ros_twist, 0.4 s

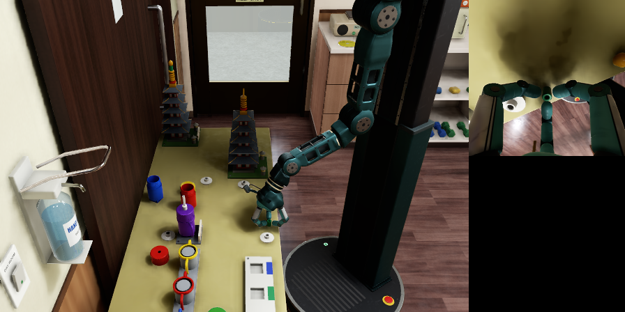R 375 -63 732, -1 1 -100, -100 6 1, 22, tips 0 -19 136, 17 10 137, -17 10 137. Base. Camera 1076 825 1808, -44 -69 -57, -84 54 -1

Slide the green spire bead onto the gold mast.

twist: {linear: {x: 0.002, y: 0.000, z: -0.021}, angular: {x: 0.00, y: 0.00, z: 0.00}}
gripper: {position: 0.010}
thumb: {thumb_x: 0.000, thumb_y: 0.010, thumb_z: 0.000}
index: {index_x: -0.014, index_y: -0.006, index_z: 0.000}
middle: {middle_x: 0.012, middle_y: -0.006, middle_z: 0.000}
cmd_vel: {linear: {x: 0.000, y: 0.000}, angular: {z: 0.000}}
